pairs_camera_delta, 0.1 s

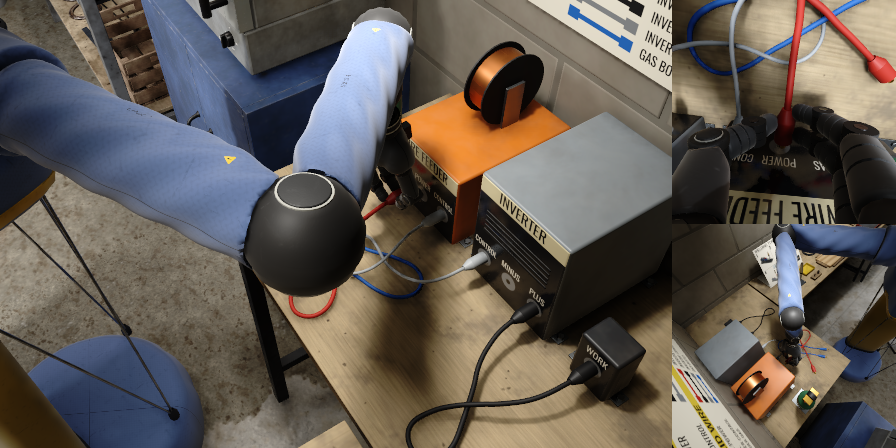R 109 -55 1255, 17 58 79, -58 -59 56, 15, tips 0 -18 176, 15 18 178, -15 20 178. Base. Camera 1011, -6 -66 -75

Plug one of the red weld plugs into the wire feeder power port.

position x=+9 y=+10 z=+18 rotation rx=-1.2 ry=+1.1 rz=+2.5 grip=-15 thumb thumb_x=+0 thumb_y=+17 thumb_z=-7 index index_x=+0 index_y=-13 index_z=-5 middle middle_x=+0 middle_y=-16 middle_z=-6 | base forward=+0 left=+0 turn_left=+0.0
